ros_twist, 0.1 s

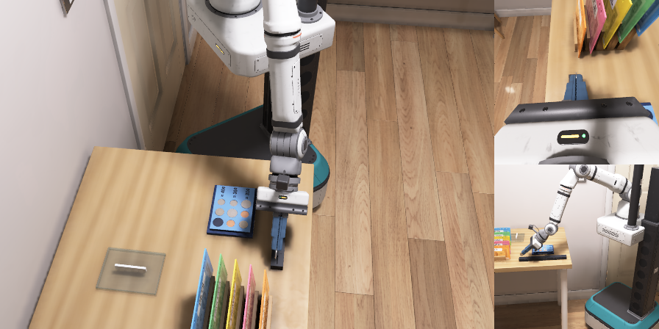R 324 647 56, 47 59 -66, 81 -58 6, 1. Base. Camera 699 1153 1123, -32 -54 -78, -86 51 0

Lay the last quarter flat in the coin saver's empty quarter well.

twist: {linear: {x: 0.029, y: -0.081, z: 0.014}, angular: {x: -0.57, y: -0.26, z: 0.09}}
gripper: {position: 0.000}
cmd_vel: {linear: {x: 0.000, y: 0.000}, angular: {z: 0.00}}
